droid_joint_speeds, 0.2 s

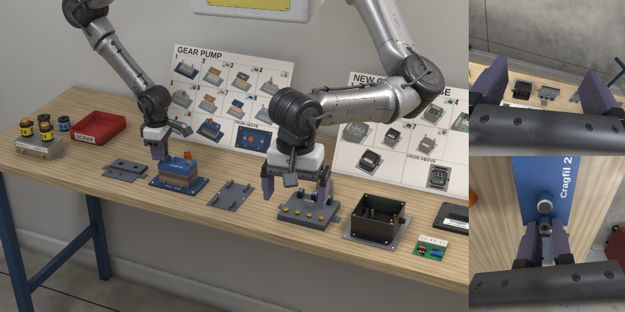R joints -27 56 -59 110 -1 -49 -21, 16 -314 90, 1 0 -100, 100 7 1, 17. L joints 53 34 -48 85 57 -103 36, 585 258 414, 0 0 -100, 0 -100 0, 94. Torso joints 751. Base. Camera 1737 584 1206, -80 -31 -51, -34 94 -4

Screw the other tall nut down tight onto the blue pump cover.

[0.53, 0.11, -0.65, 0.01, -0.02, -0.03, -1.59, 0.82, 0.00, 0.00, 0.00, 0.00, 0.00, 0.00, 0.00, 0.00, 0.000, 0.000, 0.000, 0.00]
